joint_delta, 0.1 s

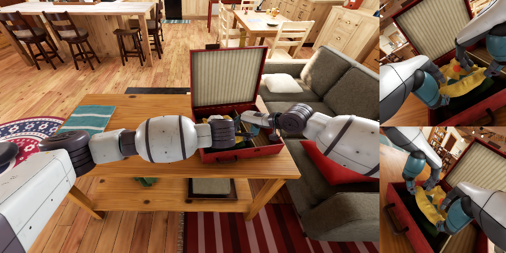R joints 69 63 -62 108 67 -36 4, 711 -244 887, 15 14 -98, 77 60 20, 34, tips 21 31 153, 30 85 154, 6 86 154. L joints 84 20 -84 107 15 -89 91, 693 -123 886, 19 -7 -98, -98 -10 -18, 36, tips 21 -30 153, 30 -86 154, 6 -86 154. Torso joints 483. Base. Head 0 45. Camera 196 0 1449, 71 0 -71, 0 -100 0

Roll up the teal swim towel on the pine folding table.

R522491497490534448492501t500500500i500500500m500500500 L501501522496549501485500t500500500i500500500m500500500 B500500500
